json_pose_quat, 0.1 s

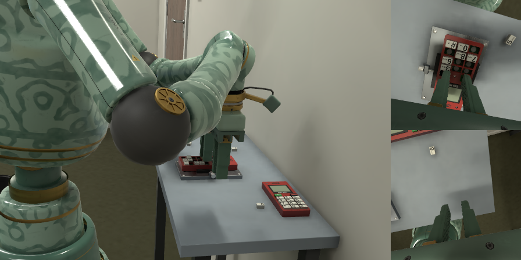R 358 -208 879, 1 -1 -100, 1 -100 1, 20. L 381 14 822, 0 -1 -100, -3 100 -1, 21. Base. Camera 160 -924 1196, 19 93 -31, 98 -18 6
{"right": {"position": [0.358, -0.208, 0.879], "rotation": [0.003, 1.000, 0.005, 0.004], "gripper": 0.020}, "left": {"position": [0.381, 0.014, 0.822], "rotation": [0.001, 0.017, -1.000, 0.003], "gripper": 0.021}, "base": [0.000, 0.000, 0.000]}

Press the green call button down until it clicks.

{"left": {"position": [0.381, 0.014, 0.811], "rotation": [0.002, 0.016, -1.000, 0.002], "gripper": 0.020}}
